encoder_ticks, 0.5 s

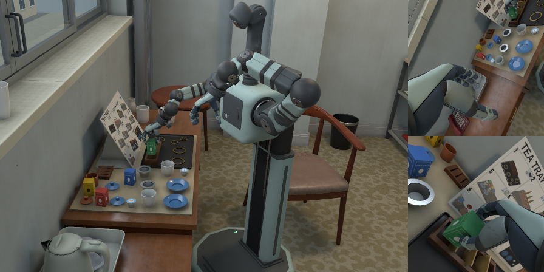R joints 119 125 46 130 45 41 -74, 304 -445 750, 1 3 -100, 89 -46 0, 39, tips 14 14 104, 20 65 105, 5 65 105, -8 36 47. L joints 157 53 74 126 67 -42 -51, 332 157 1109, -12 13 -98, -64 75 17, 70, tips 13 2 105, 17 -81 105, 3 -81 105, -11 -81 102. Torso joints 662. Base. Camera 1013 1326 1678, -45 -79 -42, -88 48 4
3400,3469,2574,3526,2565,2513,1205,39,14,14,104,20,65,105,5,65,105,-8,36,47,3839,2646,2886,3485,2815,1570,1463,70,13,2,105,17,-81,105,3,-81,105,-11,-81,102,662,0,0,2048

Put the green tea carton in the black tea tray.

3408,3475,2541,3515,2525,2521,1169,24,13,22,103,20,61,105,5,60,104,-8,36,47,3839,2646,2886,3485,2815,1570,1463,71,12,3,105,17,-81,105,4,-81,105,-10,-81,102,662,0,0,2048
